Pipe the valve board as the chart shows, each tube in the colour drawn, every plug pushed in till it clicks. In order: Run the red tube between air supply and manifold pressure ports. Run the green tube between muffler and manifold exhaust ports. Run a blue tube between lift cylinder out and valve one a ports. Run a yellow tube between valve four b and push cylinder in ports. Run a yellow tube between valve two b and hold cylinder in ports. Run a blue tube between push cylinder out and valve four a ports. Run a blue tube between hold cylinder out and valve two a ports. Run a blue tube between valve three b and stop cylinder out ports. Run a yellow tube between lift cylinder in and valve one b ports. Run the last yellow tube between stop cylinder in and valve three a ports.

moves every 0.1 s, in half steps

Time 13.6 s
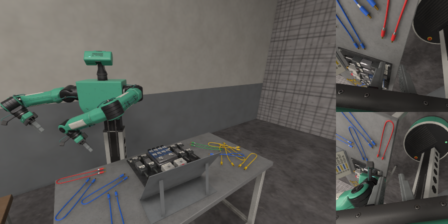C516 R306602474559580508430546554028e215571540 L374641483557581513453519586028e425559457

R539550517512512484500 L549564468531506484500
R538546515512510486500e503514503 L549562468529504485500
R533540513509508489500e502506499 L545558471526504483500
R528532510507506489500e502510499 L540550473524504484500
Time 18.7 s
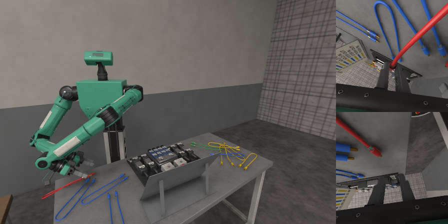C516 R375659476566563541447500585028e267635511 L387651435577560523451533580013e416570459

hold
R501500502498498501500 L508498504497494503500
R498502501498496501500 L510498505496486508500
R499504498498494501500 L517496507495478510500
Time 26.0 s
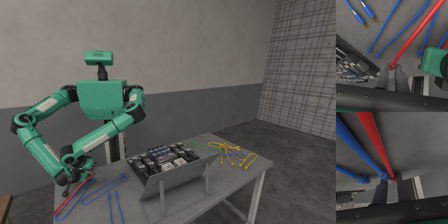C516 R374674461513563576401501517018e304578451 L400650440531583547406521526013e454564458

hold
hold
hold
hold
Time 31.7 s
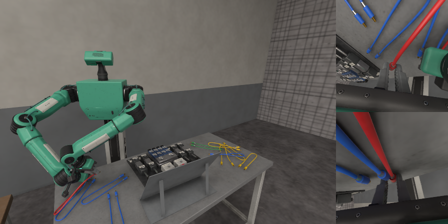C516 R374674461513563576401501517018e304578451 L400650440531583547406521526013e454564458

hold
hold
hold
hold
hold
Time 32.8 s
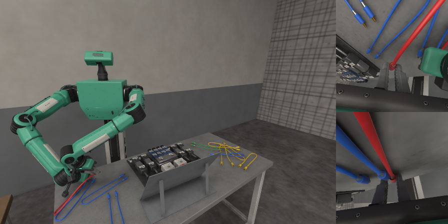C516 R374674461513563576401501517018e304578451 L400650440531583547406521526013e454564458

hold
hold
hold
hold
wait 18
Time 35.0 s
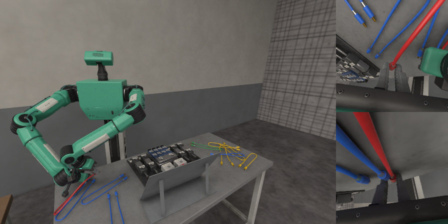C516 R374674461513563576401501517018e304578451 L400650440531583547406521526013e454564458

hold
hold
hold
hold
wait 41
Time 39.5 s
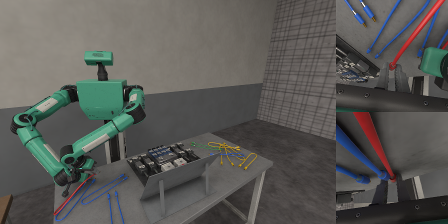C516 R374674461513563576401501517018e304578451 L400650440531583547406521526013e454564458

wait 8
R499502503500500500510
hold
hold
hold
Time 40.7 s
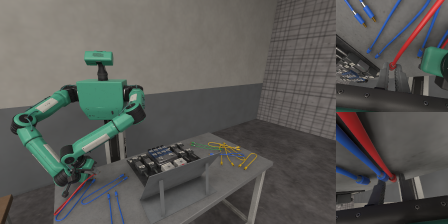C516 R374674461513563577401501517028e304579451 L400650440531583547406521526013e454564458

R499490504 L501494504
R497472505 L505482503
R485454507 L506472500
R464444511 L506468500
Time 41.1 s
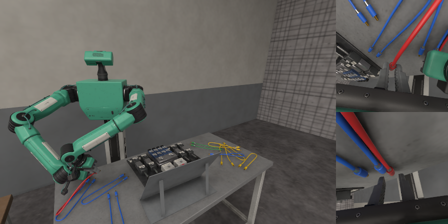C516 R373669461513563576401501517028e301575450 L401647440531583547406521526013e456562458

R445444513e444450501 L503474503
R437448513e432464509
R443456512501500502500e431486515 L501496502
R457466509e453488511
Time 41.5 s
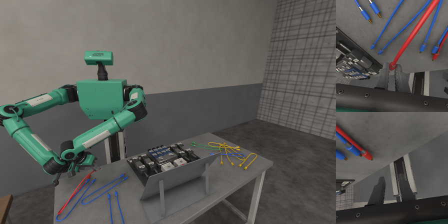C516 R361658464513564576401500517028e286567452 L401643440531583547406521526013e457560458

R475478506e476490505
R490490503
R499496503
hold
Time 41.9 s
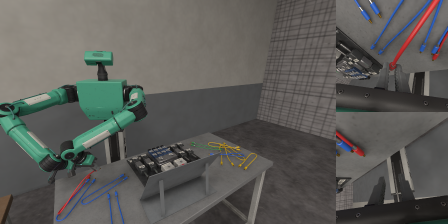C516 R357655464513563576401500517028e282565453 L401644440531583547406521526013e457560458

hold
L498488507
L497478511
L495468516
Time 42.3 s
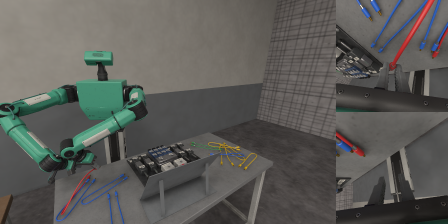C516 R357656464513563576401500517028e282565453 L400641441531583547406521527013e457559458

L494462521
L491460530500498500500
L487460538
L483458545501498502500
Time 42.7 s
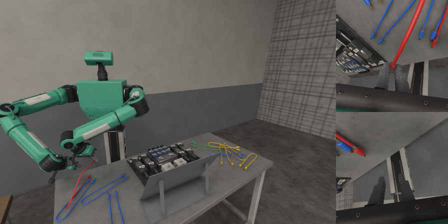C516 R357656464513563576401500517028e282565453 L398632447531583547406521526013e460555458

L479454553e507476502
L477446560503496501500e503470501
L474440565503496501500e505470503
L472436572501496504500e508470504
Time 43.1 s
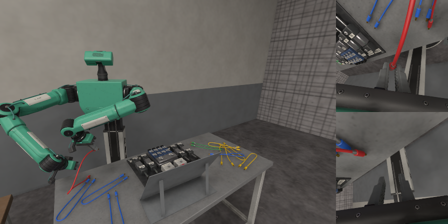C516 R357656464513563576401500517028e282565453 L392621460529583548405519524013e461548459

L469436577501496504500e503468503
L471442574503496503500
L473446567503496503500
L475450562503494503500
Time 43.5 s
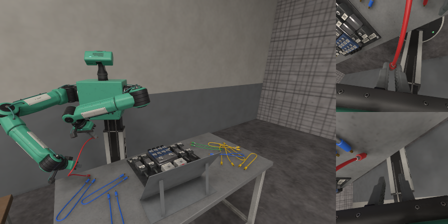C516 R357655464513563576401500517028e282565453 L386609475525583549404517521013e461542459

R501498502 L476450558503494501500
L479448553501496502500e492472502
L481444548501496504500e497468505
L487444538503494503500e502472506
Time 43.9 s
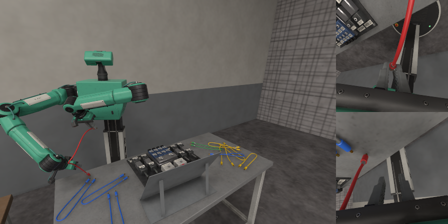C516 R357655464513563576401500517028e282565453 L381597485522583551403515518013e460535460

L492444528
L495446518501496502500
L498446513501496504500
L499446511501496504500
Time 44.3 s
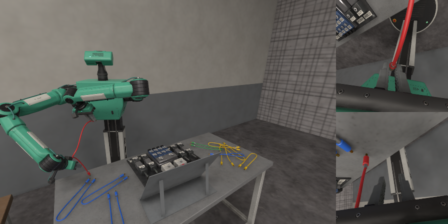C516 R357655464513563576401500517028e282565453 L380586489518583553402512515013e461530462

L501446510501496502500e509474510
L505446509501496502500e510472512
L508444506501496504500e519476513
L517442507503494503500e530480516
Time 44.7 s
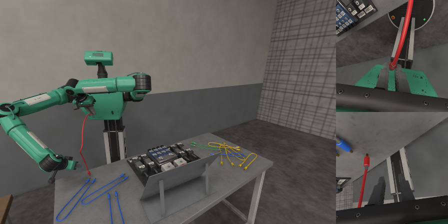C516 R357655464513563576401500517028e282565453 L381574490515583554401510512013e464524464

L526440509504490505500e540478521
L531452511504488507500e553490521
L533466513502488508500
L533488511502490506500
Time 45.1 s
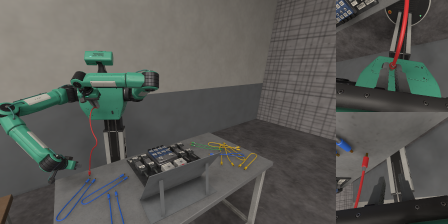C516 R357655464513563576401500517028e282565453 L388565492506582556400505503013e475521469

L528500510501494504500
L528498510503496501500
L532490509503494503500
L533490511502490506500
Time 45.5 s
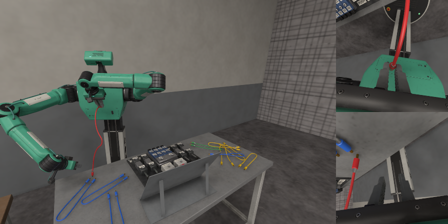C516 R357655464513563576401500517028e282565453 L394564493501581558400502498013e484523472

L533498511502488506500e550510526
L528514510e539514519
L519528507501498502500e524520509
L509528503
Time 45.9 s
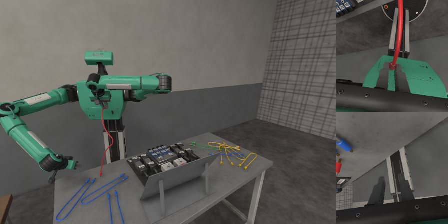C516 R357655464513563576401500517028e282565453 L399568494496581559400500494013e492526477

L507520502
L503510503
L501502504
hold
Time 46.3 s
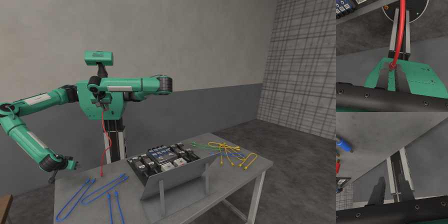C516 R357655464513563576401500517028e282565453 L400570495496581559400500494013e493528477

hold
hold
hold
hold
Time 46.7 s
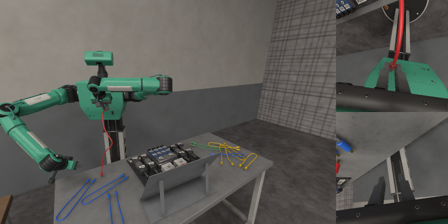C516 R357655464513563576401500517028e282565453 L400570494496581559400500494013e493528477

L499500503
hold
hold
hold
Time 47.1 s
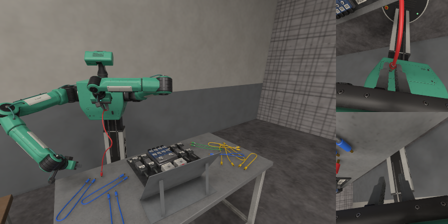C516 R357655464513563576401500517028e282565453 L400571494496581559400500494013e493528477

L499498504
R501498502497498499504
R503496503494494495500
R506494505489490493500
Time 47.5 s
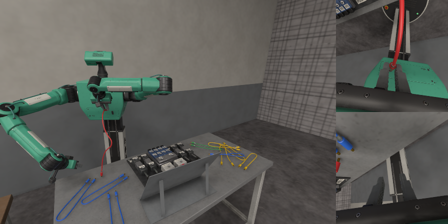C516 R358655464512565575401502514032e282565453 L400570495496581559400500494013e493528477

R508492504482486489500
R510492505477480486500
R512490505476478484500
R514490504474478485500
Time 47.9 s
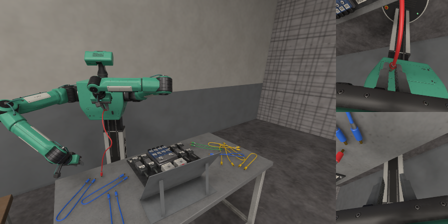C516 R360654465509576565401514498032e282561452 L400570495496581559400500494013e493528477

R514490504474478485500e501470497
R514490506474478485500
R514488504474478483500
R514486504474478483500
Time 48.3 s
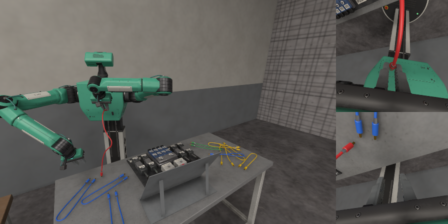C516 R363652466509586550405523478032e282554452 L400570495496581559400500494013e493528477

R514490504476478484500
R516490503476478484500
R516490503474478485500
R514488504474478483500e502474499
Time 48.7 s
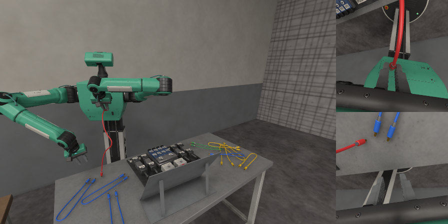C516 R367650466512593535413527458032e282550452 L400570495496581559400500494013e493528477

R514488504474478483500
R514490504474478485500
R514490506474476485500
R516486503474476483500
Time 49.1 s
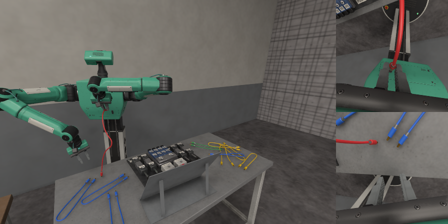C516 R370647466519596519426527438032e282545452 L400571495496581559400500494013e493527477

R516488503476478482500
R514488504476478484500
R514486504474478485500
R516486505474478485500
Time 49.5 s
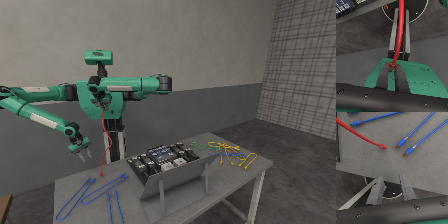C516 R373645467528596505441521422032e281542453 L400570495496581559400500494013e493527477

R516486505474478483500
R516488505474478483500
R514486506476478484500
R516490505476478484500
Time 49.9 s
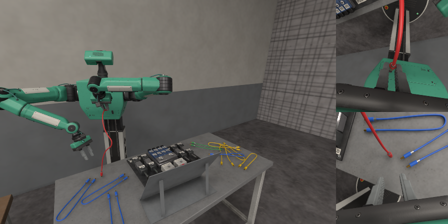C516 R377642467539592493457512411032e278544454 L400570495496581559400500494013e493527477

R522506504479482486500
R526520502484486490500
R524530497492492494500
R520530498
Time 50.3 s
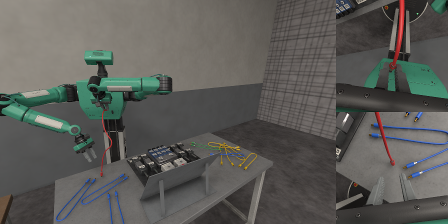C516 R382647467546588488465505406032e278552453 L400570495496581559400500494013e493527477

R510516499
hold
R499498503
L499498503
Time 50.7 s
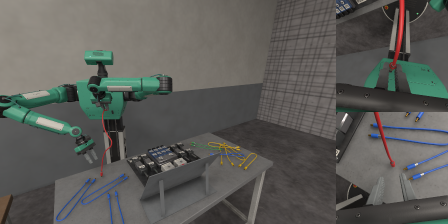C516 R383649467546588488465505406032e280555453 L400570495496581559400500494013e493527477

hold
hold
R508514498e513508496
R515530495e521522493
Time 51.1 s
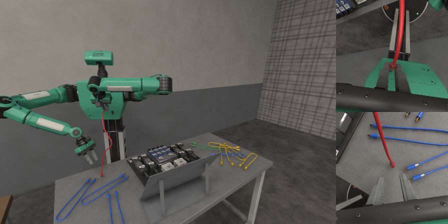C516 R384651466546588488465506406032e280555453 L400571495496581559400500494013e493527477

R521544493499498498500e523532493
R525550492499496496500
R525550494
R522542497
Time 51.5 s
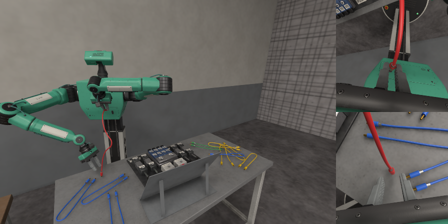C516 R389661464547587489467506406032e286564451 L400570494496581559400500494013e493527477

R520536498e517544501
R520534498e506554506
R516530497e508544506
R512526498
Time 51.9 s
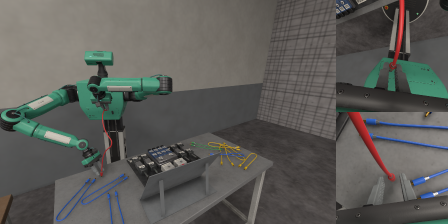C516 R393669463547587489467506406032e289574452 L400570495496581559400500494013e493527477

R508514500
hold
hold
hold
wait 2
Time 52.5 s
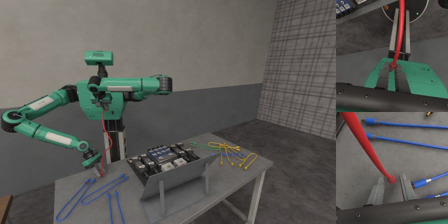C516 R394670463547587489467506406032e290575452 L400570495496581559400500494013e493528477

R498500501
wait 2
R499498503
hold
R499498503500500500468
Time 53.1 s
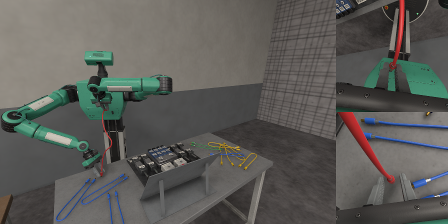C516 R393670463547587489467506406031e289575452 L400570495496581559400500494013e493528477

hold
hold
hold
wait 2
R501478502
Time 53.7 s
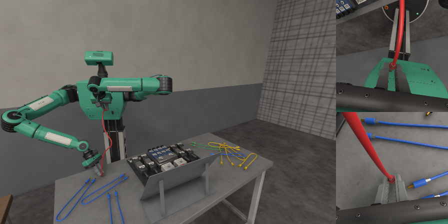C516 R393670463547587489467506406012e289575452 L400570495496581559400500494013e493528477

R501452502
R498428501
R496412501501500502500 L499496503
R496400499500500506500 L499494503
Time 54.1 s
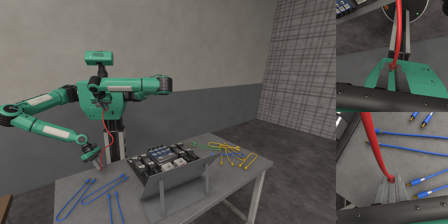C516 R393656463547587489467506406012e288564451 L400570494496581559400500494013e493527477

R495396497499500509500
R494400495499500511500 L499496504
R494410495499500511500 L499496504
R497430497500502508500 L499496503
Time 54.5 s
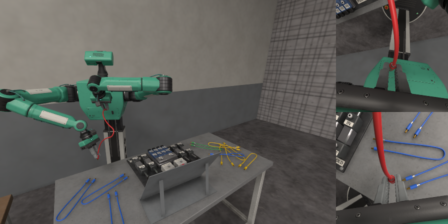C516 R392635461541591488466502406012e289544451 L400570495496581559400500494013e493527477

R498450501500502506500 L499496503
R498474501e505472503
Re503488501
hold
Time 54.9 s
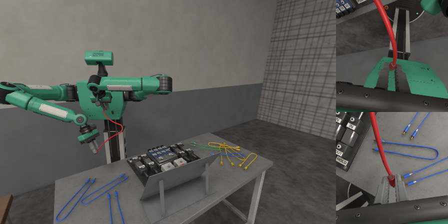C516 R392628461538592487465502406012e290537451 L400569495496581559400500494013e493527477

hold
hold
hold
B499503502
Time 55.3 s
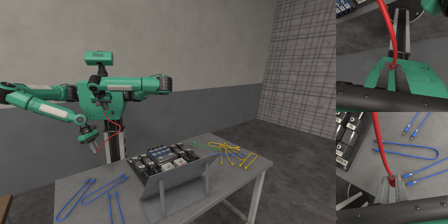C516 R392628461538592487465502406012e290537451 L400569495496581559400500494013e493527477

B497509506
L503498503 B495518511
B493526516
B490534521
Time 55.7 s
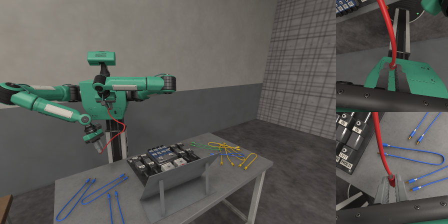C516 R401628464539591489468502405012e301537451 L408569498495581559400500491013e503527483

B488541526
B486548529
B484553533
B482558536
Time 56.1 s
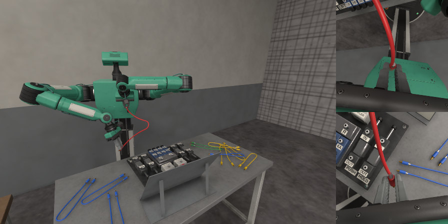C516 R430629474539592492476502403012e330537453 L434569509490581558402500482013e529527502

B480561539
B479565541
B479567542
B479568542
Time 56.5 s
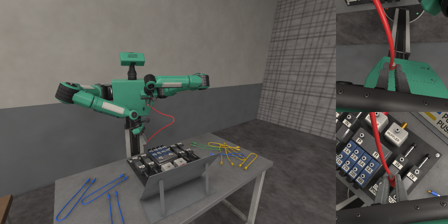C516 R468628493540592497488502401012e371537460 L468569528483581556404500471013e563527533

B478567543
B479566542
B480565541
B481562539
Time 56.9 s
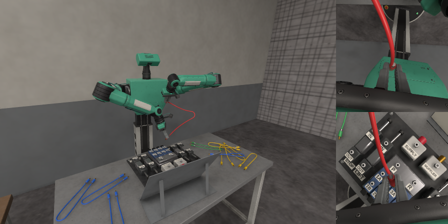C516 R505628518540592502501502400012e413537472 L501569552476581554409500459013e594527569

B482557536
B483552533
B485547529
B488541525
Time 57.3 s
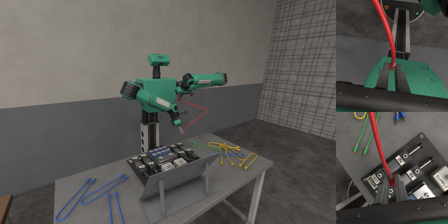C516 R532629541539592506511501401012e445537486 L524569574470581551414500450013e614527600

B490534521
B492526517
B495517511
B498509506
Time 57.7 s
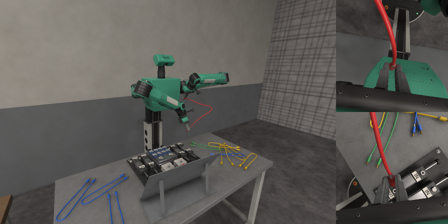C516 R545629553539592508516501401012e460537494 L535569586468581549416500445013e624527616

hold
hold
hold
hold
